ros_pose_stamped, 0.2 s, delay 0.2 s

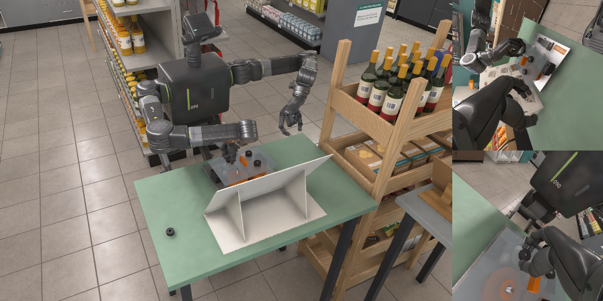R 378 -16 100, -1 1 -100, -100 -3 1, 24, tips 16 27 124, 24 66 125, 6 66 125, -10 40 66, -21 39 59. L 418 258 172, 48 4 -88, 6 99 9, 45, tips 15 -17 124, 24 -76 125, 6 -77 125, -10 -40 66, -21 -39 59. Base. Camera 1319 -508 992, -70 35 -63, 46 89 -1
right_pose: {position: {x: 0.3781, y: -0.0162, z: 0.0999}, orientation: {x: 0.716, y: -0.698, z: -0.005, w: 0.000}}
right_gripper: {position: 0.0239}
right_thumb: {thumb_x: 0.0162, thumb_y: 0.0266, thumb_z: 0.1243}
right_index: {index_x: 0.0238, index_y: 0.0655, index_z: 0.1251}
right_middle: {middle_x: 0.0060, middle_y: 0.0656, middle_z: 0.1248}
right_ring: {ring_x: -0.0098, ring_y: 0.0398, ring_z: 0.0658}
right_little: {little_x: -0.0215, little_y: 0.0389, little_z: 0.0595}
left_pose: {position: {x: 0.4183, y: 0.2581, z: 0.1721}, orientation: {x: 0.042, y: 0.968, z: 0.033, w: 0.247}}
left_gripper: {position: 0.0448}
left_thumb: {thumb_x: 0.0150, thumb_y: -0.0170, thumb_z: 0.1240}
left_index: {index_x: 0.0241, index_y: -0.0764, index_z: 0.1251}
left_middle: {middle_x: 0.0063, middle_y: -0.0772, middle_z: 0.1255}
left_ring: {ring_x: -0.0098, ring_y: -0.0403, ring_z: 0.0659}
left_little: {little_x: -0.0210, little_y: -0.0392, little_z: 0.0593}
base: {forward: 0.0000, left: 0.0000, turn_left: 0.000}

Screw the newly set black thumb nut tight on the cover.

right_pose: {position: {x: 0.3789, y: -0.0181, z: 0.0994}, orientation: {x: 0.457, y: -0.889, z: 0.001, w: 0.002}}
right_gripper: {position: 0.0056}
right_thumb: {thumb_x: 0.0176, thumb_y: 0.0530, thumb_z: 0.1149}
right_index: {index_x: 0.0217, index_y: 0.0528, index_z: 0.1209}
right_middle: {middle_x: 0.0052, middle_y: 0.0524, middle_z: 0.1196}
right_ring: {ring_x: -0.0098, ring_y: 0.0402, ring_z: 0.0606}
right_little: {little_x: -0.0204, little_y: 0.0394, little_z: 0.0557}
left_pose: {position: {x: 0.4182, y: 0.2576, z: 0.1722}, orientation: {x: 0.042, y: 0.967, z: 0.034, w: 0.247}}
left_thumb: {thumb_x: 0.0149, thumb_y: -0.0174, thumb_z: 0.1240}
left_index: {index_x: 0.0242, index_y: -0.0759, index_z: 0.1251}
left_middle: {middle_x: 0.0063, middle_y: -0.0772, middle_z: 0.1254}
left_ring: {ring_x: -0.0099, ring_y: -0.0401, ring_z: 0.0651}
left_little: {little_x: -0.0207, little_y: -0.0392, little_z: 0.0594}
base: {forward: -0.0001, left: -0.0002, turn_left: 0.000}
